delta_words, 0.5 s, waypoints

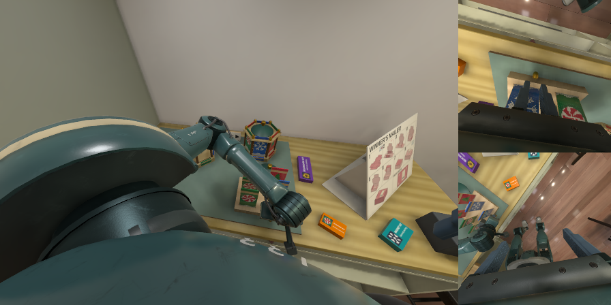R 307 196 25, 0 100 0, 67 0 -74, 110. L 154 527 230, 6 94 33, -98 -1 18, 20. Base. Head 48 44. Camera 594, 0 69 72, 100 0 0

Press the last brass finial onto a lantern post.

L down 14 tipaway 0 B500500500
